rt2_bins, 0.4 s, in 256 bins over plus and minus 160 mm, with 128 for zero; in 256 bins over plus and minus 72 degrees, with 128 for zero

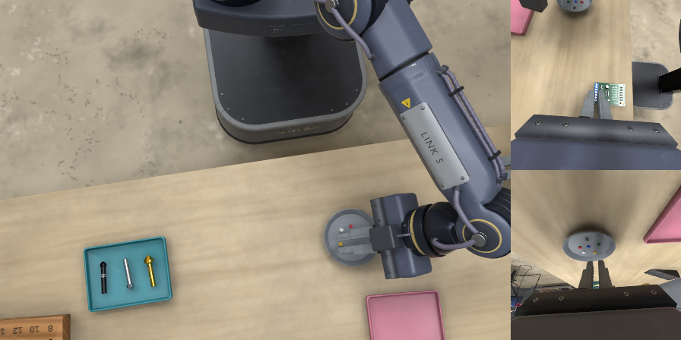R 601 -44 41, 0 -63 -78, 100 0 0, 9. L 523 220 22, 0 -56 -83, -100 1 0, 7. Camera 592 -191 777, -17 3 -99, 15 99 1

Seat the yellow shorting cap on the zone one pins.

0 129 128 123 126 128 128 233 128 128 128 128 128 128 255
